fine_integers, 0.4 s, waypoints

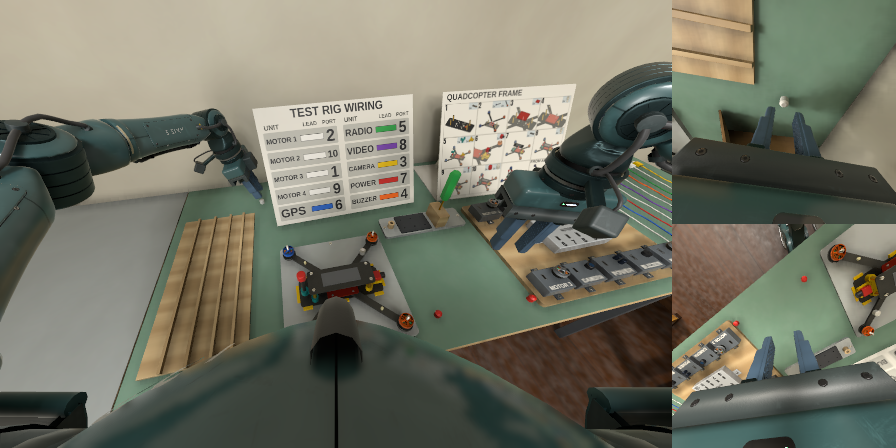R 330 -284 186, 0 0 -100, 16 99 0, 28. L 628 234 48, 5 -27 -96, 99 15 1, 26. Base. Head 0 48. Camera 108 0 477, 67 0 -74, 0 -100 0
32985,-28395,18610,2559,31305,1,2825,62779,23380,4803,19070,22078,-2508,2592,0,0,0,9,8366

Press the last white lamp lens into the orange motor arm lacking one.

33019,-28369,18594,2559,31306,0,2825,62635,23304,2083,19082,22053,-2489,2592,6,-3,-3,9,8365
